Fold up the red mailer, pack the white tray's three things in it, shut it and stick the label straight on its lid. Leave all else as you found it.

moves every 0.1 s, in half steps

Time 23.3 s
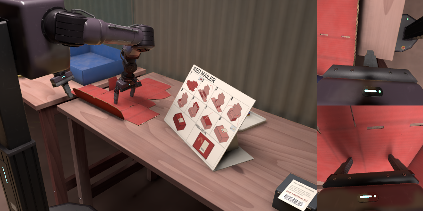C527 R456681624480596517435500424109e487577549 L386675620535593488436514425000e303565636

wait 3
L501500497
hold
L501500497
hold
hold
R495522489 L507492525500502500500
R495524489 L514486553500504500500
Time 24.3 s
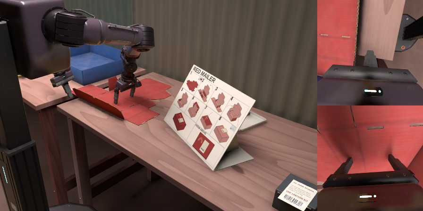C527 R456681624480596517435500424109e487577549 L386676620534593488435514425000e303565636

R495526489 L527480560500504500500
L537478554
L551478541500502500500
L562478527
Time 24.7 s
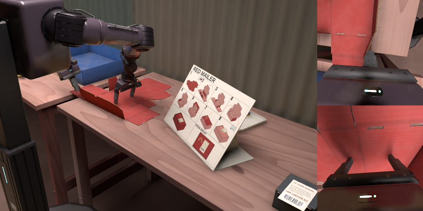C527 R456681624480596517435500424109e487577549 L394671634534593487433514427000e309564640

L567480508e556498528
L567484492e560498526
L563490474e558500523
L557496460
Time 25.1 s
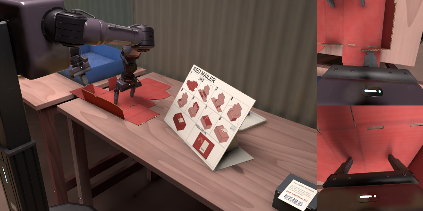C527 R456681624480596517435500424109e487577549 L409668633534593487433514427000e321564645

L542502447
L529508437
L514514433
L500516436
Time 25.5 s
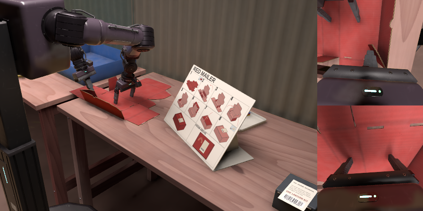C527 R456681624480596517435500424109e487577549 L415669620534593487433514427000e329567647

L495510459
hold
hold
hold
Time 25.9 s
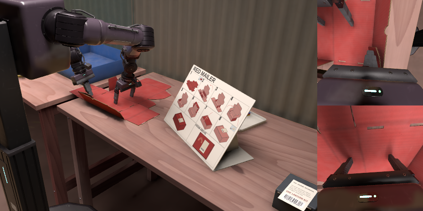C527 R456681624480596517435500424109e487577549 L415671615534593487433514427000e330569647

hold
hold
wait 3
L500500504
L504492529
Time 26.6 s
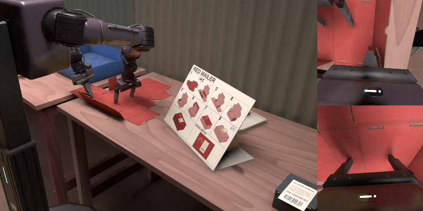C527 R456681624480596517435500424109e487577549 L415671615534593487433514427000e330569647

L504484555
L491484565
L474490564e469482494
L459496555e458484490
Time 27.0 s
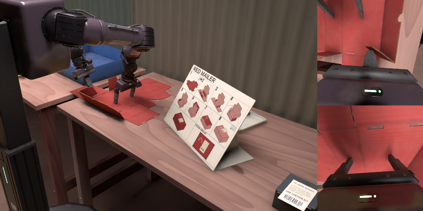C527 R456681624480596517435500424109e487577549 L412668628534593487433514427000e324565646

L452494545498500501500e455486487
L464470531496500506500e474484492
L484448522496500511500e496478500
L499450513498498510500e509478505
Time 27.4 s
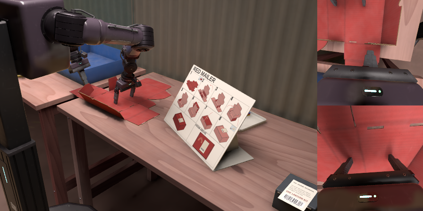C527 R456681624480597517435500424109e487577549 L405661637531594485433510426000e318561644

L504466505499498507500
L503484501498500505500
hold
hold
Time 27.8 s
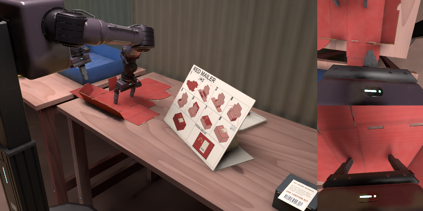C527 R456681624480596517435500424109e487577549 L405657637527595484433507426000e319559645

hold
R500482476500502500460 L530496489501500502540
R506444458500508500460 L557494481500500504540
R516424443503518501460 L569490474501500506540
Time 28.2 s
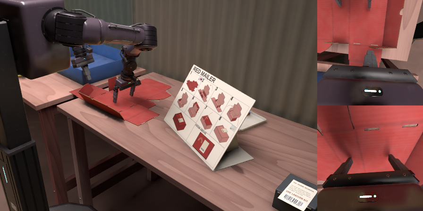C527 R456676621480597517433499426110e491575545 L411657636526595483433505426000e325560647

R515436415502526504460 L566490471501500508540
R509452402501532506460e548482407 L564494472501500506540
R508464398500534509460e540484402 L559502476498500505540
R508470400500534509460 L544524485498500505540
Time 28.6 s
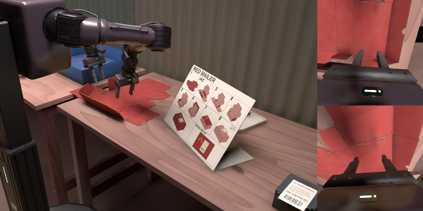C527 R459665604481596522419497441070e503570523 L424656631521596483433502426040e343560649

R509472402499534507460 L527550492500500504528
R498476402499534507460 L512564497
R487482405500534509463 L503568497e524528496
R469492409502536510500 L497568497
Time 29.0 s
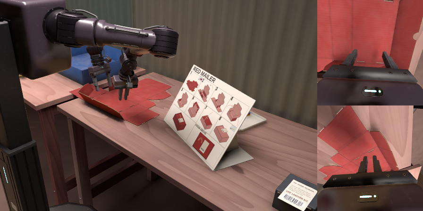C527 R460659580482594527406491467008e506568499 L430669630519597483433500426076e351566649

R456504415501536508500 L496562500
R452526431500534509500e489510450 L498548501
R454550455500532509500 L498532501
R460574485500528509500 L498522501
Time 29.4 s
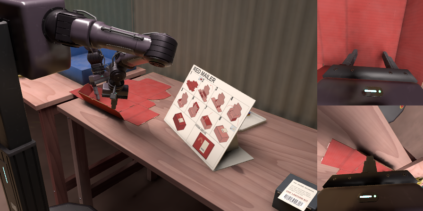C527 R450664565484593533401485493000e504571486 L430680630519597483433500426076e354571648

R467586506497524508500 L498516501
R478566510496516506500 L498514501
R487538506499508503500 L498518501
R495516504 L498520501
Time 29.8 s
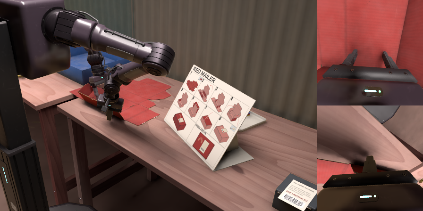C527 R445678566484593533402481506000e502580491 L430681630519597483433500426076e355572648

R499506503
hold
hold
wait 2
R500498504
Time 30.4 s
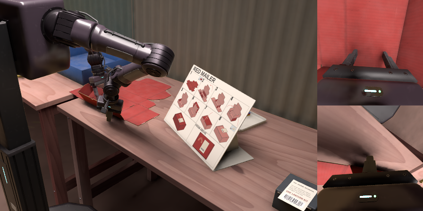C527 R445679566484593533402481506000e502581492 L430681630519597483433500426076e355572648

hold
R502500504
hold
hold
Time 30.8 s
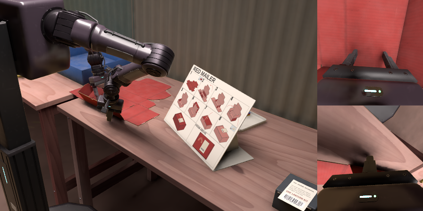C527 R445679566484593533402481506000e502581492 L430681630519597483433500426076e355572648

hold
R529484502499502503500
R559468509497504503500
R562462527495512504500e510466498
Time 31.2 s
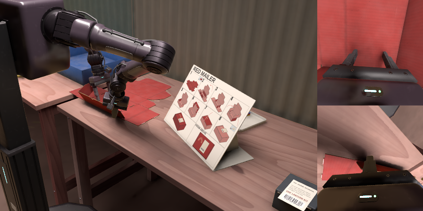C527 R453675568483593533403479509000e503577489 L430681630519597483433500426076e355572648

R547460547494522507500
R524462564493528510500
R504468573494530511500
R480474574496530511500
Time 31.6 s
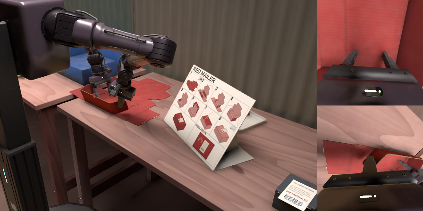C527 R457667582483593532409473531000e505575498 L430681630519597483433500426076e355572648

R462484567496530511500
R445498553495530509500e491520574
R432510539495530509500e485526570
R427520519496530511500e480536553
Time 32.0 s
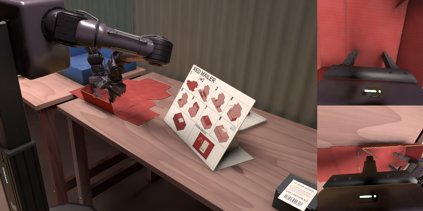C527 R444668592484593532420468551000e503580513 L430681630519597483433500426076e355572648

R430528500496528511500e481538532
R458518494499518507500
R486506498499506503500
hold
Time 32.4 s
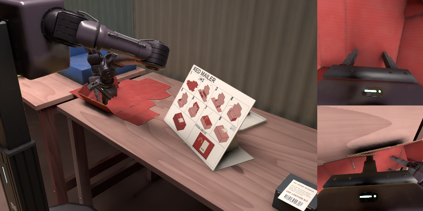C527 R437671591483593532428466560000e500585518 L430681630519597483433500426076e355572648

hold
hold
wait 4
R504498500
R529488502
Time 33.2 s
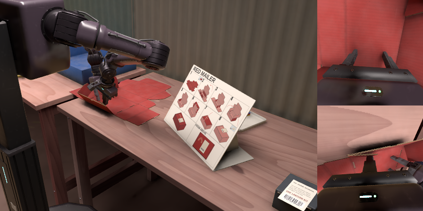C527 R438670591483593532428466560000e500585518 L430681630519597483433500426076e355572648

R556476504
R569476494
R566484477
R559494461
